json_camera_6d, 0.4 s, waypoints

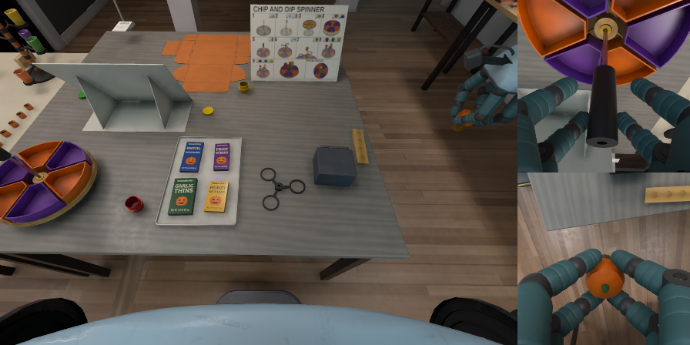R 421 -111 437, 0 54 84, 15 -83 54, 6, tips 20 -9 130, 19 14 130, -19 9 130, -19 -7 129. L -694 -60 534, 2 14 99, -100 1 2, 44, tips 18 30 131, 19 -30 131, -19 -19 134, -19 18 133. Base. Head 0 57. Camera 657, 0 -54 -84
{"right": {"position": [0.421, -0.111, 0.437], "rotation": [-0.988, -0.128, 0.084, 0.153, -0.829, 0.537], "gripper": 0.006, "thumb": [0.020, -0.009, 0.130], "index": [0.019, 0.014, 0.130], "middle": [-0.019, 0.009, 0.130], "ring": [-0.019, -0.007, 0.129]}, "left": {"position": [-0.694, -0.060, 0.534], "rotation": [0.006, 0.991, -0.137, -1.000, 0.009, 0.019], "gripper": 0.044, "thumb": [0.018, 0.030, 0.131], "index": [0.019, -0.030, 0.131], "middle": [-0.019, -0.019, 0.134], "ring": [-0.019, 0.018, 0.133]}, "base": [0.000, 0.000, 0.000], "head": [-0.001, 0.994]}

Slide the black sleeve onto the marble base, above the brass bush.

{"right": {"position": [0.421, -0.111, 0.437], "rotation": [-0.988, -0.132, 0.079, 0.154, -0.831, 0.535], "gripper": 0.000, "thumb": [0.018, 0.012, 0.119], "index": [0.019, -0.017, 0.111], "middle": [-0.019, -0.020, 0.111], "ring": [-0.019, 0.020, 0.111]}, "left": {"position": [-0.694, -0.062, 0.531], "rotation": [0.000, 0.989, -0.146, -1.000, 0.002, 0.020], "gripper": 0.044, "thumb": [0.018, 0.030, 0.131], "index": [0.019, -0.030, 0.131], "middle": [-0.019, -0.005, 0.129], "ring": [-0.019, 0.004, 0.129]}, "base": [0.000, 0.000, 0.000], "head": [-0.003, 0.994]}
